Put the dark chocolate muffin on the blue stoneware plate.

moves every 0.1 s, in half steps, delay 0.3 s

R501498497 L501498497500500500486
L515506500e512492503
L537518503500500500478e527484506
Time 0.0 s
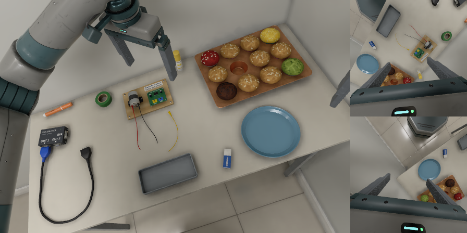C561 R570619302500600500412500548128e593574223 L455622349500600500412500548128e384589317

L565534508e544470509
L589548513500500500486e562460511
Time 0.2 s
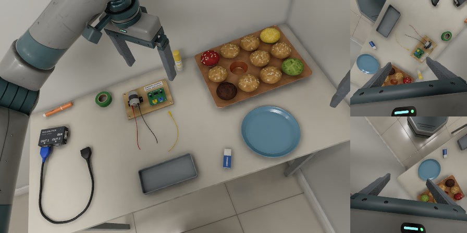C561 R571619302500600500412500548128e593574223 L455622349500600500412500548114e384589317

L607558518502498499500e582470511
L615560521e601492509
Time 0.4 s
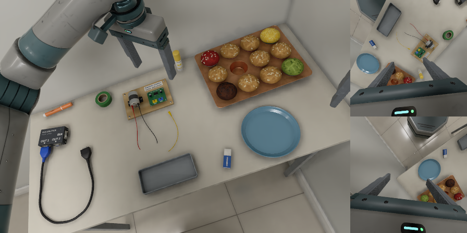C561 R571618302500600500412500548128e593574223 L459624349500600499412500548101e385588317

L619564521
R498498496 L618568519
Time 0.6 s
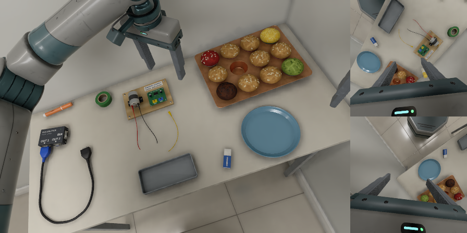C561 R571619302500600500412500548128e593574223 L466629350500600499412500548087e390585318

L616574518
L611580518502498499500
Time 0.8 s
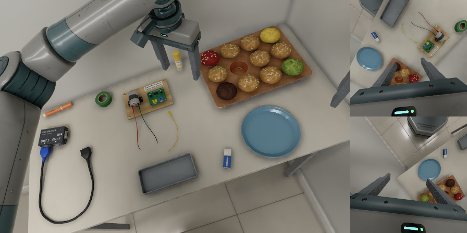C561 R571619302500600500412500548128e593574223 L476634353500600499412500547087e398583319

L596586514
L580586512
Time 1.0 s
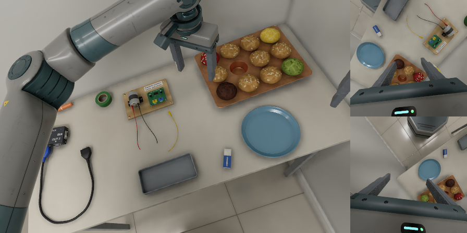C561 R571619302500600500412500548128e593574223 L486640354500600499412500547087e407585319

L556580508
L535572504
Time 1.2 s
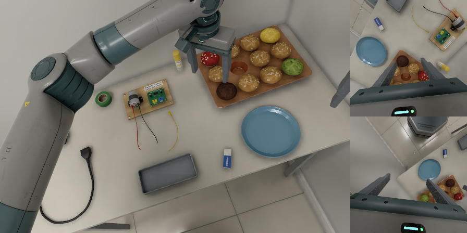C561 R571619302500600500412500548128e593574223 L496647356500600499411500546087e418588319

L518552501
L506528499
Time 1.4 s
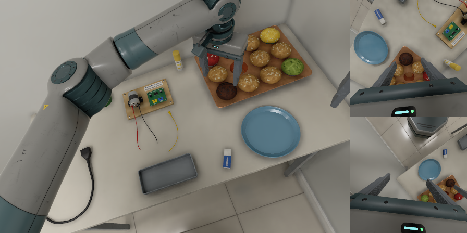C561 R571619302500600500412500548128e593574223 L502655357499600499411500546087e426591317

hold
hold
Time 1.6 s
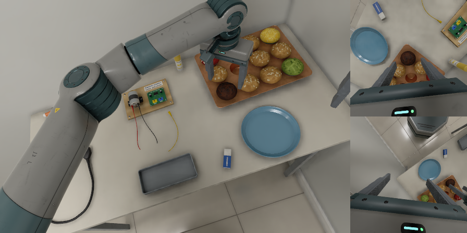C561 R571619302500600500412500548128e593574223 L505661358499600499411500546087e431594316

L499500498
hold
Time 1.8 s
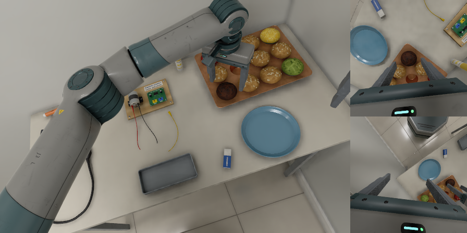C561 R571619302500600500412500548128e593574223 L506663358500600499411500546087e432596315

L499504498
L497522497e507508497
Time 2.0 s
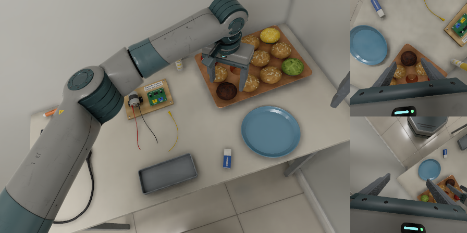C561 R571619302500600500412500548128e593574223 L506663358500600500411500546087e432596315

L497540497502500499497e505520496
L497552497e509524496
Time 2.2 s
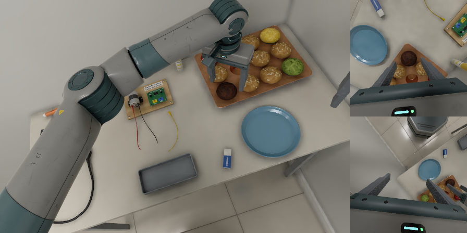C561 R571619302500600500412500548128e593574223 L506663358500600500411500546087e432597315

L497552499502500499497
L499544498
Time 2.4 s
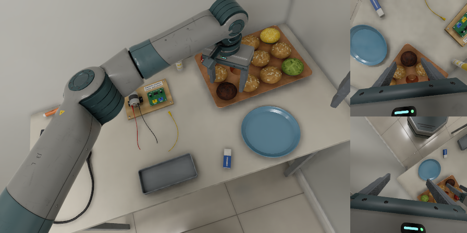C561 R571619302500600500412500548128e593574223 L506665358500600500411500546087e432597315

L499534498500500500497
L499518498
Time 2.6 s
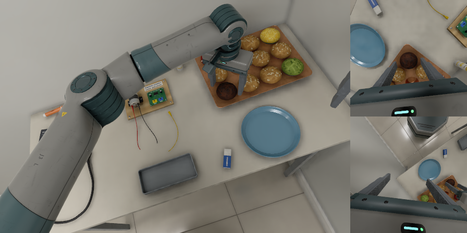C561 R571619302500600500412500548128e593574223 L506670358500600500411500546080e431599315

L499506498500500500497
hold
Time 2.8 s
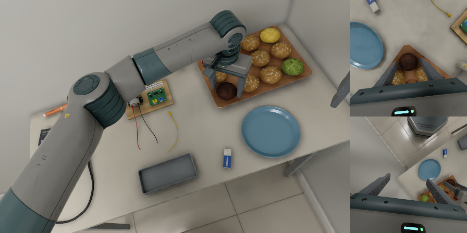C561 R571619302500600500412500548128e593574223 L506674358500600500411500546077e431601315

L498498496500500500497
hold
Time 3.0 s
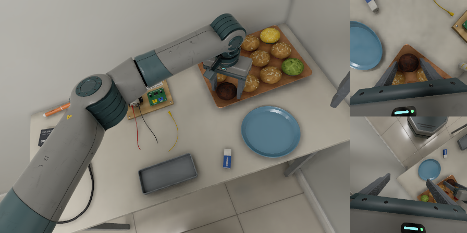C561 R571619302500600500412500548128e593574223 L506676358500600500411500546074e432602314

L498498496500500500497
hold
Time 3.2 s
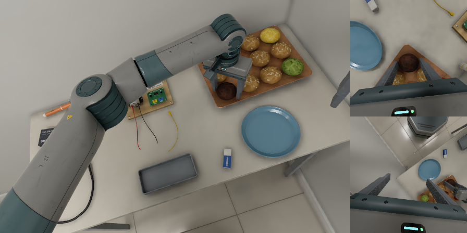C561 R571619302500600500412500548128e593574223 L506676358500600500411500546071e432602314

hold
hold
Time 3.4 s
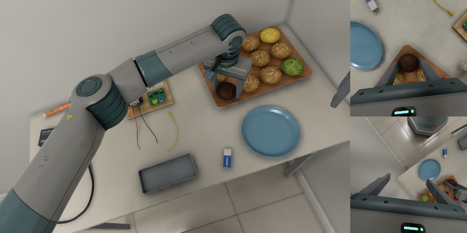C561 R571619302500600500412500548128e593574223 L506676358500600500411500546069e432602314

L497498499500500500497
L497498499500500500496
hold
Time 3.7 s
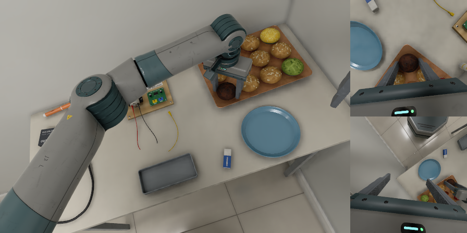C561 R571619302500600500412500548128e593574223 L506676358500600500411500546069e432602314

hold
hold
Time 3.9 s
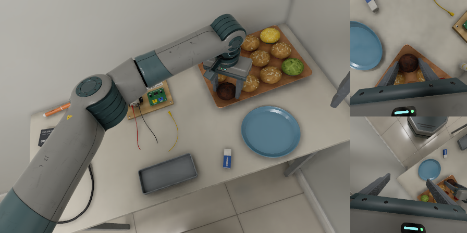C561 R571619302500600500412500548128e593574223 L506676358500600500411500546067e432602314

hold
L499498498500500500497
L499498498500500500496
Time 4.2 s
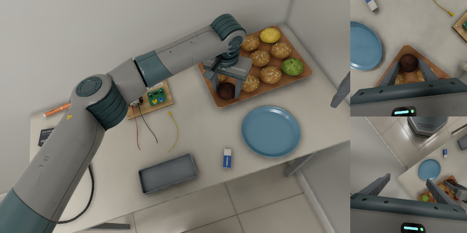C561 R571619302500600500412500548128e593574223 L506676358500600500411500546065e432602314

hold
hold
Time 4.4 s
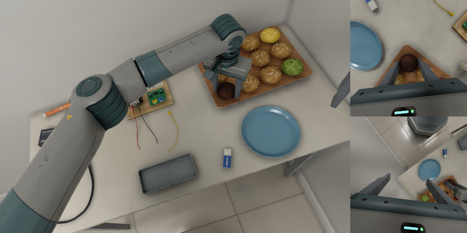C561 R571619302500600500412500548128e593574223 L506676358500600500411500546065e432602314

hold
hold
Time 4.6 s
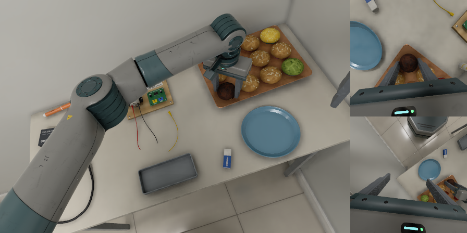C561 R571619302500600500412500548128e593574223 L506676358500600500411500546062e432602314

hold
L498496495
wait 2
L497496499502500499497
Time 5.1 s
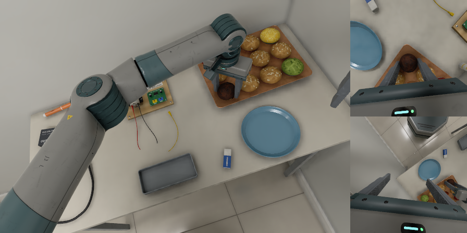C561 R571619302500600500412500548128e593574223 L506676358500600500411500546062e432602314

L499496498502500499509
hold
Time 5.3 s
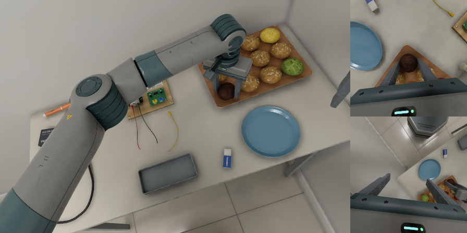C561 R571619302500600500412500548128e593574223 L506676358500600500411500546062e432602314

L498498496500500500497
L497498497500500500509
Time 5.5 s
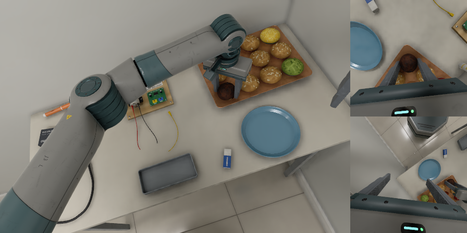C561 R571619302500600500412500548128e593574223 L505676358500600500411500546061e432602314

hold
L499498498500500500497
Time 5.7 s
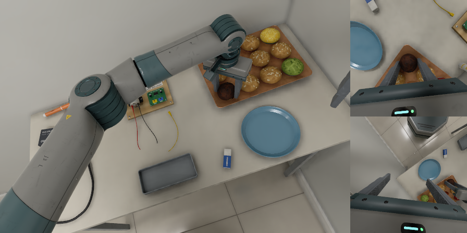C561 R571619302500600500412500548128e593574223 L506676358500600501411500546061e431602314

hold
hold
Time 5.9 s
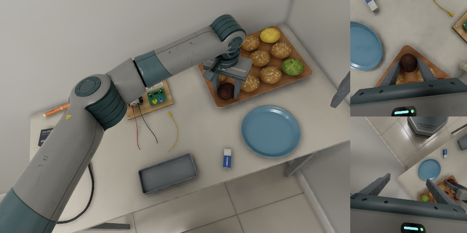C561 R571619302500600500412500548128e593574223 L505676358500600501411500546060e431602314

L499496498500500500496
L499492498500500500509
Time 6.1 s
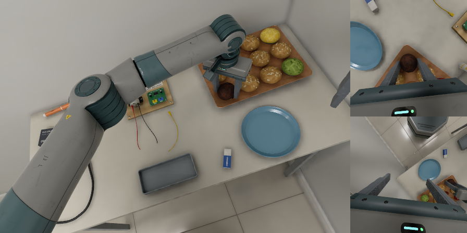C561 R571619302500600500412500548128e593574223 L505676358500600501411500546059e431602314

L497478497500500500497
L498460496
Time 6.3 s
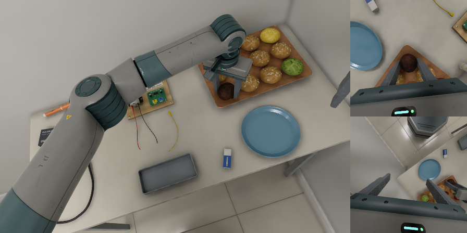C561 R571619302500600500412500548128e593574223 L506676358500600501411500546058e432602314

L498434496
L503418492499500498496
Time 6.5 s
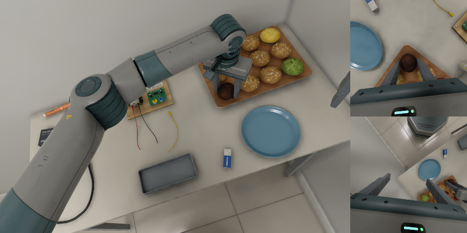C561 R571619302500600500412500548128e593574223 L506675358500600500411500546058e432602314

L520410471499500498509
L540416447500500500497
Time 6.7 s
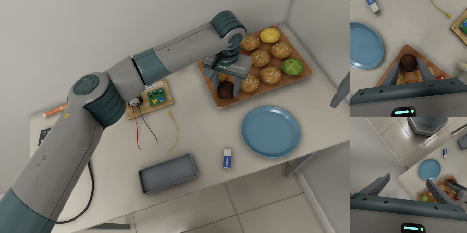C561 R571619302500600500412500548128e593574223 L506672358500600501411500546057e431601315

L563440421498502501509e542472490
L577466404e554486484
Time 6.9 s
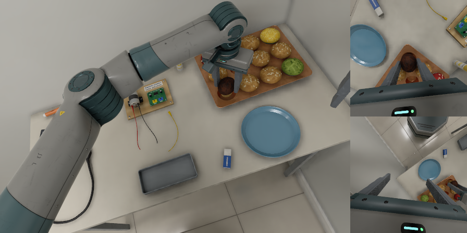C561 R571619302500600500412500548128e593574223 L506665357500600500411500546055e431598315

L586486393e568496480
L586498389e566504477
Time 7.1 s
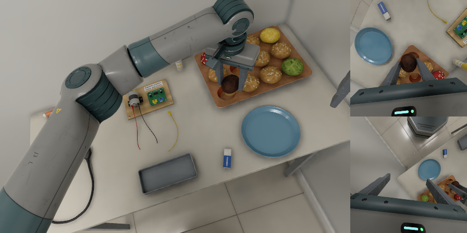C561 R571619302500600500412500548128e593574223 L510658352501600501411500546055e431595316

L585508392500500500500
L579522398
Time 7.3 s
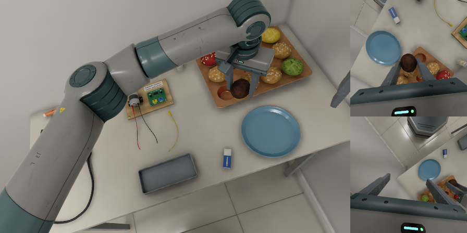C561 R571618302500600500412500548128e593574223 L517655344500600500412500547056e435593315

L562546419
L543564444
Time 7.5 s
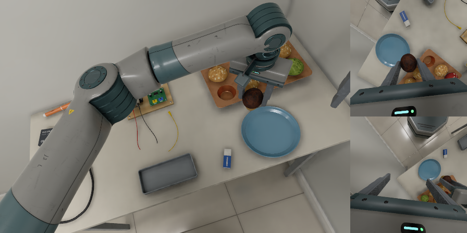C561 R571619302500600500412500548128e593574223 L524656335500600500412500547056e440593313

L520568471
L508558488
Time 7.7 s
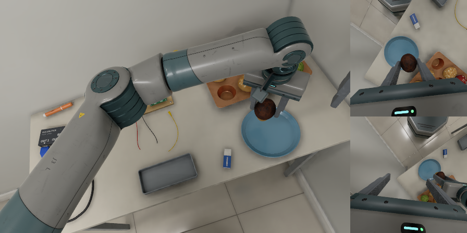C561 R571619302500600500412500548128e593574223 L531658327500600500412500547056e446594311

L500536496
hold
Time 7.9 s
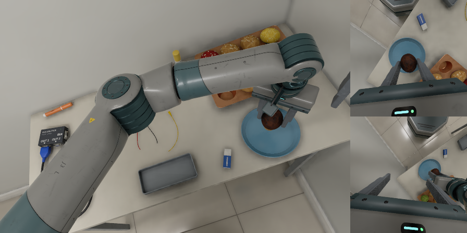C561 R571619302500600500412500548128e593574223 L535664322500600500412500547056e450597309

hold
L497498499
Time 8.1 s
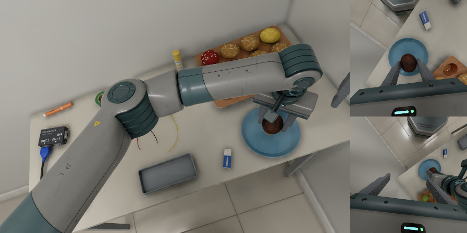C561 R571619302500600500412500548128e593574223 L535669322500600500412500547056e451601308

R497498499
hold
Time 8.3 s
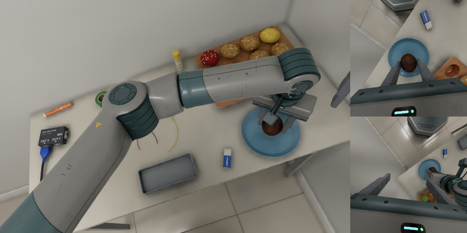C561 R571619302500600500412500548128e593574223 L535670321500600500412500547056e451602307

hold
hold
hold
L496496500
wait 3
L499506498
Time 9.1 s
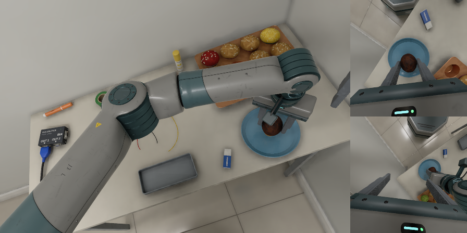C561 R571619302500600500412500548128e593574223 L535670321500600500412500547056e451602307

L499514498
L499520498
L497520499
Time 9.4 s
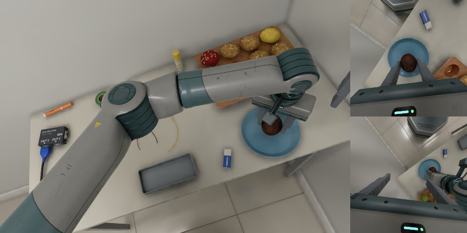C561 R571619302500600500412500548128e593574223 L535670322500600500412500547056e451602308

L497516499
L497512499
